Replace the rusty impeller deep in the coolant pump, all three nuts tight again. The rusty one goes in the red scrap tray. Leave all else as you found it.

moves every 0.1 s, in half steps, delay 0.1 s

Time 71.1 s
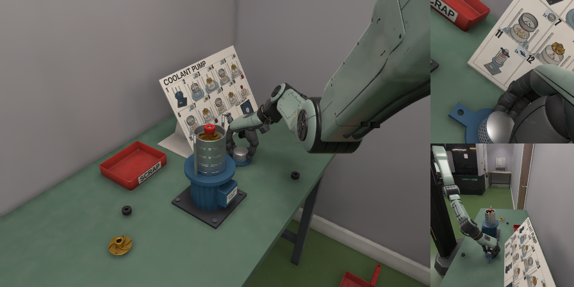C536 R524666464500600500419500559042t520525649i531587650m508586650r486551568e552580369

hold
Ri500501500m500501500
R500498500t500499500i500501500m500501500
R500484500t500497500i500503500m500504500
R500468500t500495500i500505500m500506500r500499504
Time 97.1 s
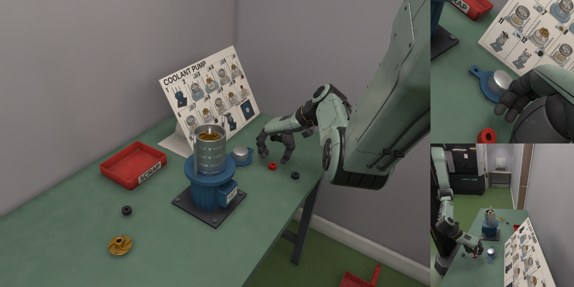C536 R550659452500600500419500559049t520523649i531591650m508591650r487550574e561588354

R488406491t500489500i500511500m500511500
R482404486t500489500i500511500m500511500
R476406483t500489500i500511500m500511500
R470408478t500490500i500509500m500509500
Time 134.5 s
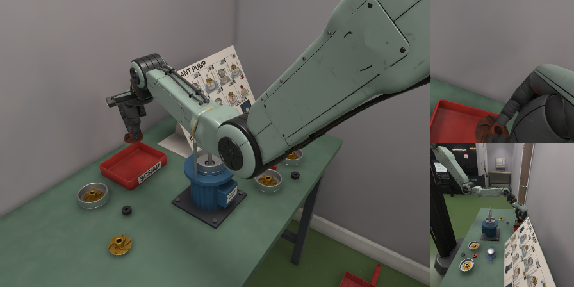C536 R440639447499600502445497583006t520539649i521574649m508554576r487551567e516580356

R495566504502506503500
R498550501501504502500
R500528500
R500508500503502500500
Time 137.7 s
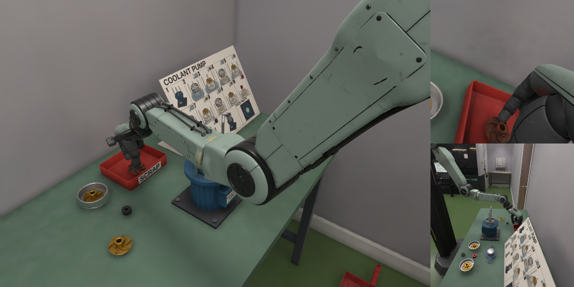C536 R440652429497600504441496580019t520529649i520584650m508552586r487549579e522588343

R505500399500488500500m500500503
R506500401497486500500
R506502401497486500500m500500503
R506504401499488498500m500501502
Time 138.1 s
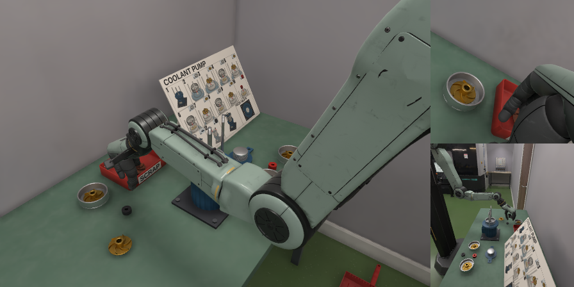C536 R441651407497600504433495574019t520529649i520583650m508552588r487548579e531594329

R506504401499488498500
R506504404497486500500
R504506408497486500500
R504508421497488500500
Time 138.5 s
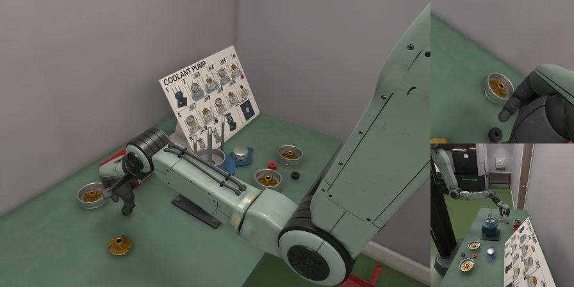C536 R443652388497600504427496568019t520529649i520583650m508552590r487548579e538597320

R504510433498488501500
R503512449498486501500
R501512466499486498500
R501508482499490498500
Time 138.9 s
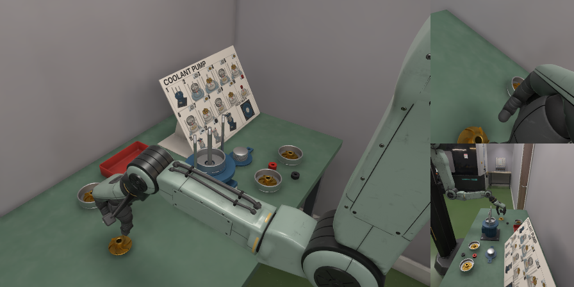C536 R443654375497600503421496561019t520529649i520583650m508552590r487548579e545598314

hold
R500502500498500501500
hold
R500500500
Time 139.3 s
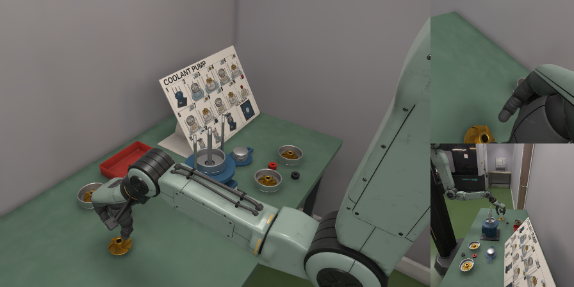C536 R443655374497600502419496558019t520529649i520583650m508552590r487548579e546598314

R498502501500488500500
R497506502500474500500
R498508504500466500500
R498510504500464500500
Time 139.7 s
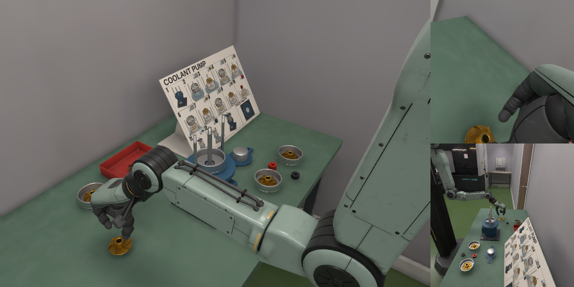C536 R443656374497600502410496544019t520529649i520583650m508552590r487548579e545598315

R498512501500464500500
R498514501500464500500
R498514501498468501500
R500516503498474501500
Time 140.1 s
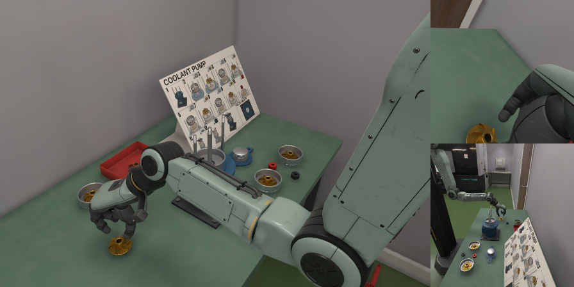C536 R442659374496600501402496518019t520529649i520583650m508552590r487548579e542598319

R501518502500484500500
R500516500500494500500
R500516500
R500514500
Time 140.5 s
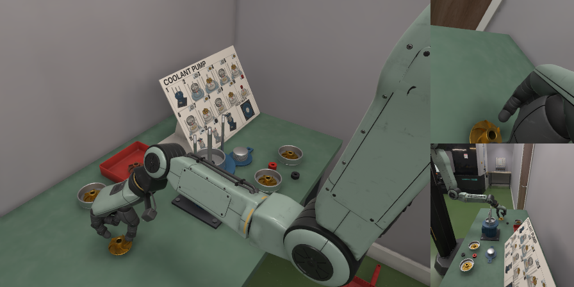C536 R442662374496600501401496511019t520529649i520583650m508552590r487548579e541597320

R500512500
R500510500
R500510500
R500508500
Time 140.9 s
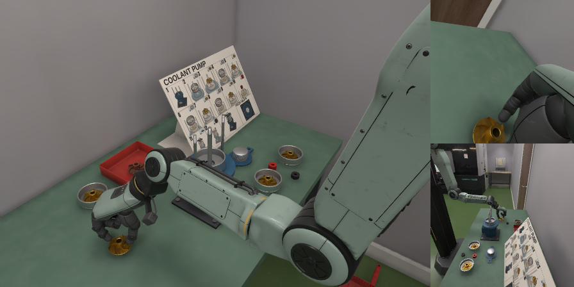C536 R442665374496600501401496511019t520529649i520583650m508552590r487548579e540597321

hold
hold
R500502500t500501500i500501500
R500504500t500504500i500497500
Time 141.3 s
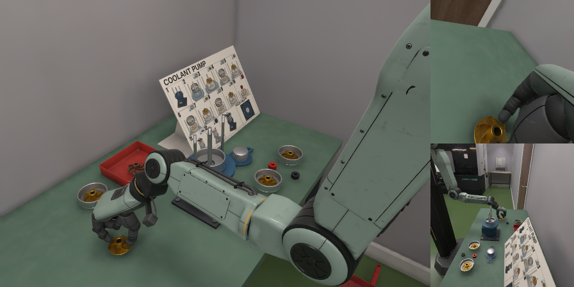C536 R442666374496600501401496511019t520529649i520583650m508552590r487548579e540597321

Rt500505500i500496500
Rt500505500
Rt500505500i501496500
Rt500504500i501496500
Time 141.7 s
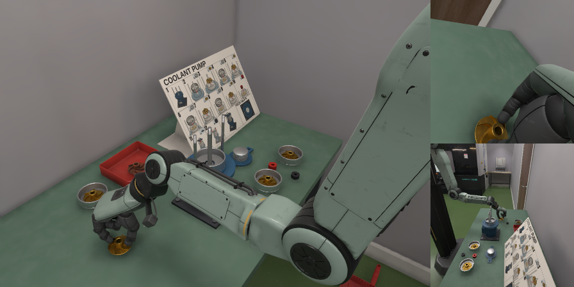C536 R442666374496600501401496511013t520534649i520580650m508552590r487548579e540597321

Rt499504500i500496500
Rt500505500i500496500
R500502500t500505500i500496500
Rt500506500i500501500
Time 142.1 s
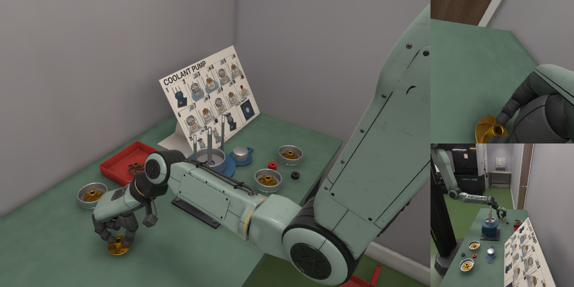C536 R442666374496600501401496511008t520537649i521576650m508552590r487548579e540597321

Rt500508497i501493498m500500499r500500499
Rt501516494i502484495m500499496r500500497
Rt502522492i504476492r500500496
Rt503522492m500500496
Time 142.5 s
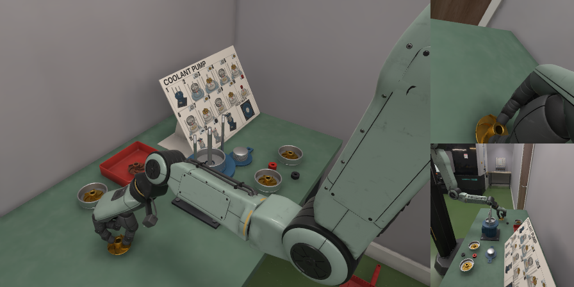C536 R442666374496600501401496511005t518539648i521575650m508552587r487548577e540597321

Rt504523492m500500496r500500497
Rt504520493i503483494m500500496r500500497
Rt503513497i501489497m500500496r500500497
Rt503510498i500492498m500500496r500501497
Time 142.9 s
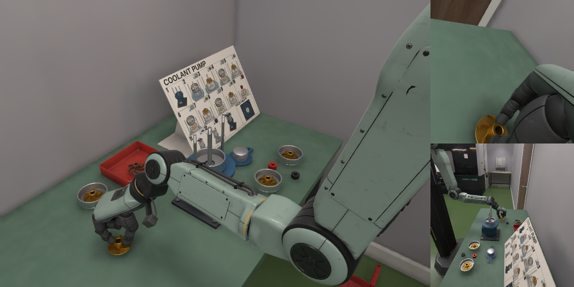C536 R442666375496600501401496511005t518539648i522574650m508552582r487548573e540597321

Rt503511497i500490497m500500496r500501497
Rt504514496i502487496m500500496r500501497
R500498500t504516495i503485495m500501497r500501497
R500494500t503510497i501491497m500501498
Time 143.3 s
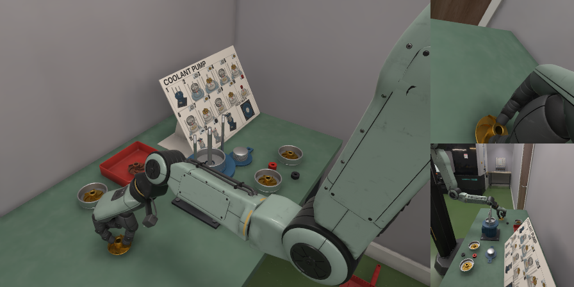C536 R442666374496600501401496511005t519539649i521575650m508552578r487549570e540597321

R500490500m500502498r500501498
R500478500r499502499
R500466500i501491498
R501452502500504500500
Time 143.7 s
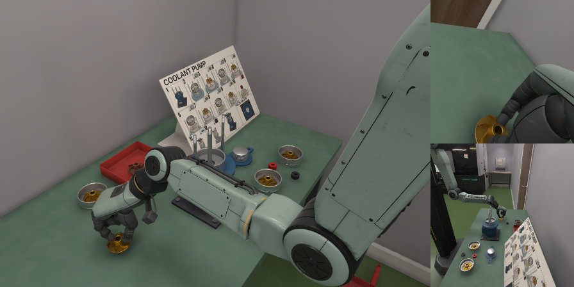C536 R442663374496600501401496511007t520539649i521575650m508554575r486551567e541597320

R501438502500510500500t502513496i502489497
R504422505499512498500t502515496i502486496
R508408507499512498500t502517495i502484495
R513402510500512500500t503519494i503482494
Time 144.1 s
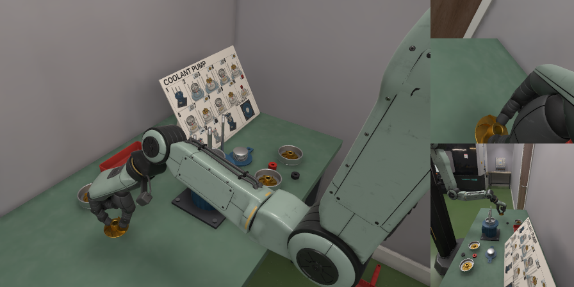C536 R444645375496600501402496520006t520539649i521575650m508554575r486552567e542598319

R520400515500512500500t503522493i503480493
R529402520499512498500t503523492i503479492
R534406527499512498500
R540412532499510498500
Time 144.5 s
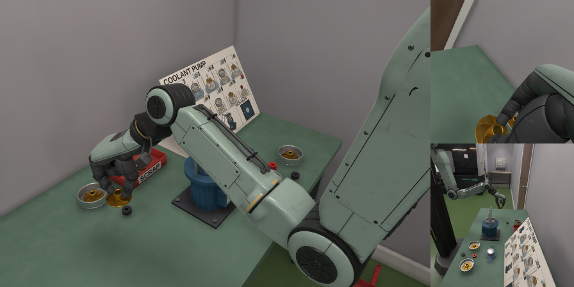C536 R450623380495600501404495529006t519539649i521574650m508554575r486552567e542597320

R550418537500510497500
R558426544500512497500
R564436549499512498500
R571446554499512498500
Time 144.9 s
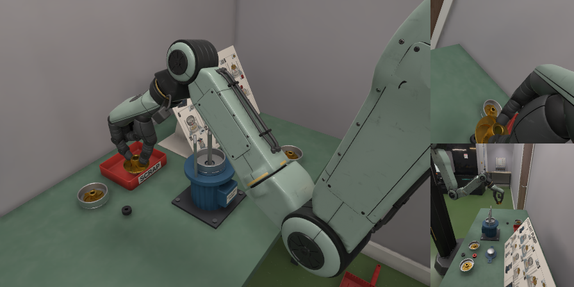C536 R462607389496600502407495537006t519539649i521574649m508554575r486552567e540597325

R576454557499512498500
R580464559500512497500
R581474561502512499500
R581482561500512500500
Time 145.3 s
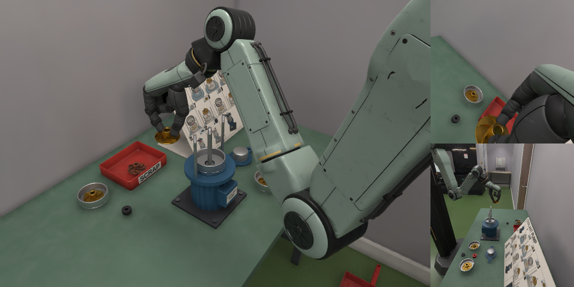C536 R479599401496600502411495546006t519539649i521574649m508554575r486552567e542596331

R580488559499512498500
R571494554500512497500
R559500545500512497500
R542510531500512497500
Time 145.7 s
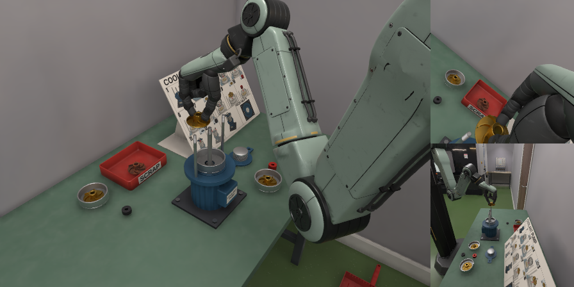C536 R494597412496600502415495553006t519539649i521574649m508554575r486552567e544595335

R526518517502512499500
R511514507
hold
R500500500
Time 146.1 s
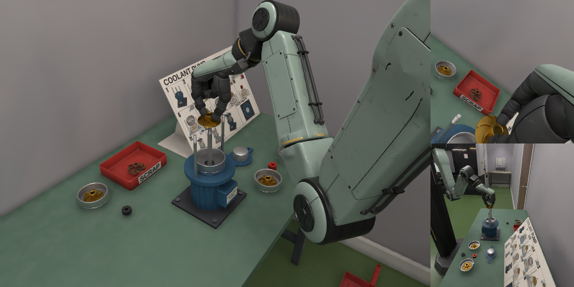C536 R498600415496600503419496558006t519539649i521574649m508554575r486552567e546595334

hold
R500500500
R501510502499500498500
R501520502
R501526502497500500500
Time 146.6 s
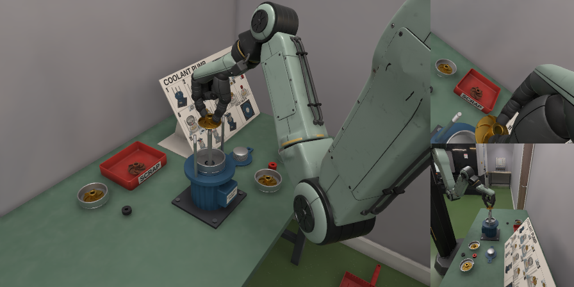C536 R499602416497600502419497558006t519539649i521574649m508554575r486552567e546595334

R501530502
R500544500497500500500
R500558500497502500500
R500572500
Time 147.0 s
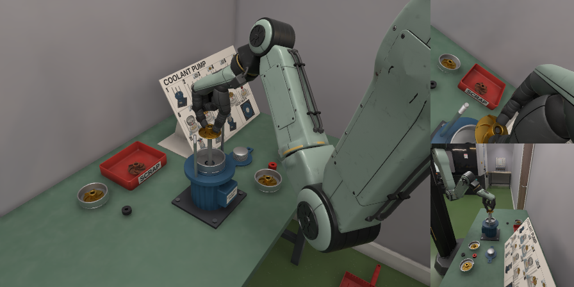C536 R499612416498600499419498559006t519540649i521574649m508554575r486552567e547596330

R500580500497500500500
R500576500t504523492i503480493
R500564500
R500546500500500500500
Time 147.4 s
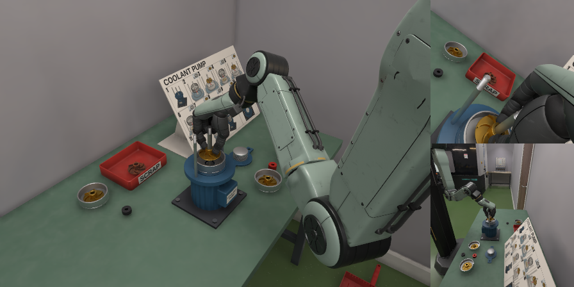C536 R499627416498600497419500559006t519540649i521574650m508554575r486552567e548597325

R500528500497500500500
R500512500
hold
hold
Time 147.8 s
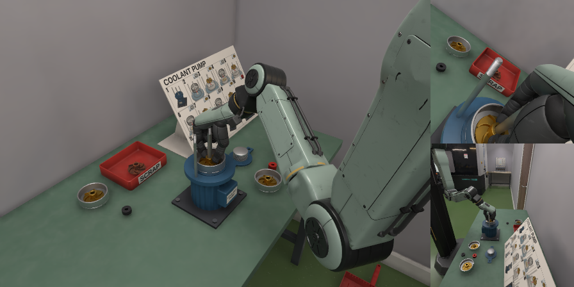C536 R499632416498600496419501559006t520540649i521574650m508554575r486552567e549597324

Rt502512497i501489497
Rt500499500i500499500
R498500501i500501500
Rt500499500
Ri500501500
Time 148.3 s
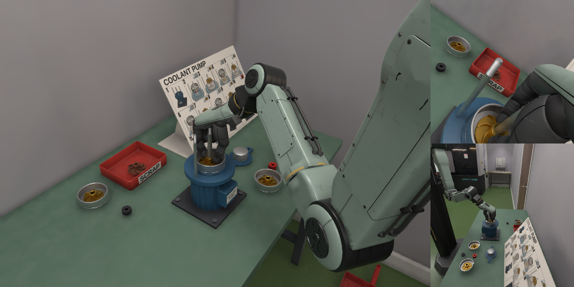C536 R499632416498600496419501559009t519537649i521576650m508554575r486552567e549597324

R500498500t500499500i500501500
R500482500t500498500i499503500
R500464500t501497500
R500446500t501498500i500501500
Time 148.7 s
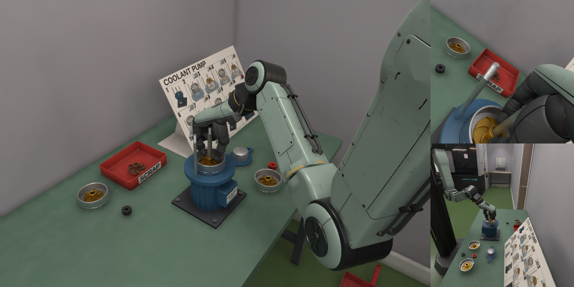C536 R499628416498600496419500559012t519535649i520579650m508554575r486552567e549597325

R500434500t500499500i500499500m500500501r500500501
R500424500t500499500m500499503r500499503
R500424500m500497505r500499506
R500434500i500501500m500499509r500499506
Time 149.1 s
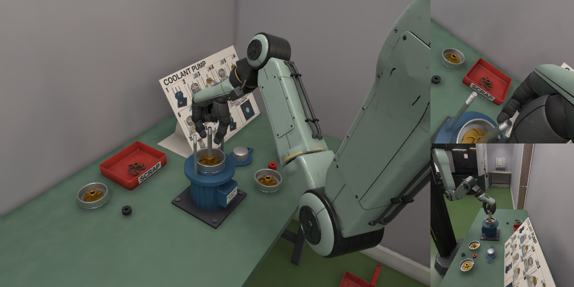C536 R499615416498600497419500559012t520534649i520578650m508554577r486551569e547596329

R500448500m500501506r501499506
R500472500m500500504r501498505
Rm500500503r501498505
hold
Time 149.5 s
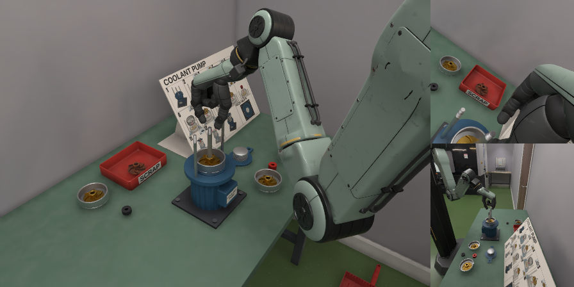C536 R499605416498600496419500559013t520534649i521579650m508553584r487549577e546595335

Rm500500503
Rt500499500
Rt499494501i500507502m499500507
Rt499481502i501521503m498504525
Rt500466501i504534501m497527550
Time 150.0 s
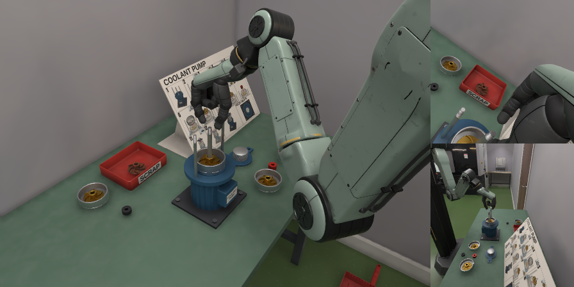C536 R499606416498600496419501559018t519531649i521583651m508552591r487548579e546595335

Rt501461498i509536498m498564554
Rt501471496i508525496m501562535
Rt500485497i506513497m502547511
Rm503520501
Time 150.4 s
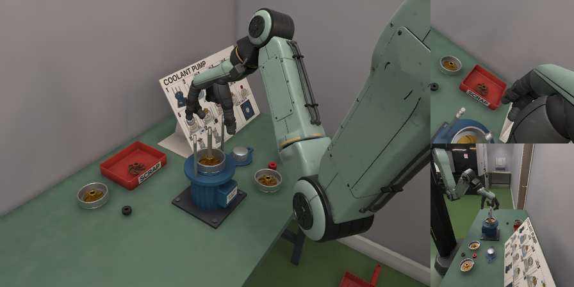C536 R499606416498600496419501559102t520492649i528621650m506605649r487548579e546595335

Rm501509500
R500498500t500505501i501497501m500499500
R496488501t500508501i500492501m500493500
R490474500t500508501m500490500
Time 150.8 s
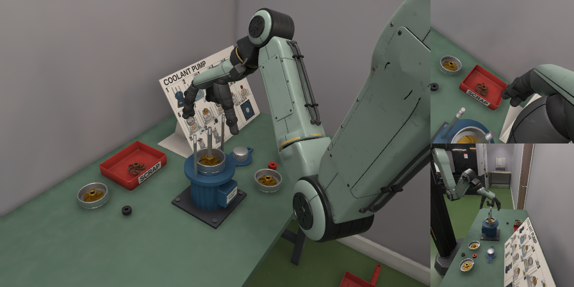C536 R499605416498600496419501559115t519490648i531624649m508623650r487548579e546595336

R474468500t500506500i500495500m500495500
R454470500502500499500t500505500i500496500m500495500
R432480498t500503500i500498500m500499500
R413490500t500501500i501500500
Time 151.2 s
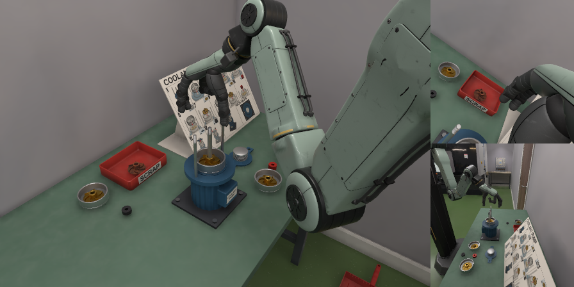C536 R493599416498600496419501559099t520498649i531616650m508616650r487548579e543594339

R405500499i500498500m500499500
R402504498t500509501i500496501m500496500r500500499
R400508500503500500500t500501500i499500500m501500500
R400512500t500499500i500500499m501500500r500500501
